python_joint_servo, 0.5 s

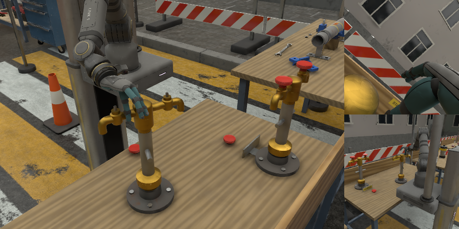R joints 47 29 -3 97 -75 -39 57, 528 -345 340, 53 -10 -84, 83 -15 54, 81, tips 14 -6 105, 18 89 104, 4 90 106. Torso joints 583. Base. Camera 1018 -743 727, -58 62 -53, 74 67 -3
arm.servo_j([0.812, 0.505, -0.060, 1.699, -1.304, -0.678, 0.990])
arm.gripper.move(0.081)
arm.move_thumb(0.014, -0.006, 0.105)
arm.move_index(0.018, 0.089, 0.104)
arm.move_middle(0.004, 0.090, 0.106)
torso.move(0.583)
base.move(0.000, 0.000, 0.000)

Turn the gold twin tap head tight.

arm.servo_j([0.761, 0.237, -0.032, 2.099, -1.089, -0.660, 0.755])
arm.move_thumb(0.011, -0.013, 0.103)
